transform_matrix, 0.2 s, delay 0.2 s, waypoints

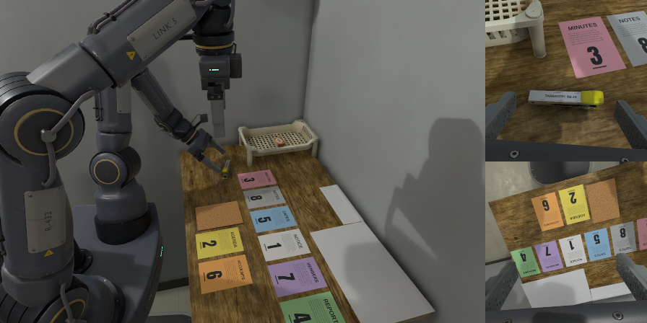R 376 25 1324, 0 0 -100, 0 100 0, 110. L 341 396 973, 70 -10 -70, -15 -99 0, 110. Base. Camera 406 -495 1572, 2 82 -57, 100 -4 -3
right matrix: -1.000 -0.001 -0.002 0.376 -0.001 1.000 -0.002 0.025 0.002 -0.002 -1.000 1.324; gripper: 0.110
left matrix: 0.696 -0.147 0.703 0.341 -0.103 -0.989 -0.104 0.396 0.711 0.000 -0.703 0.973; gripper: 0.110
base: 0.000 0.000 0.000

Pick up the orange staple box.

right matrix: -1.000 -0.001 -0.001 0.377 -0.001 1.000 -0.001 0.025 0.001 -0.001 -1.000 1.324
left matrix: 0.705 -0.174 0.688 0.344 -0.128 -0.985 -0.117 0.397 0.697 -0.006 -0.717 0.978
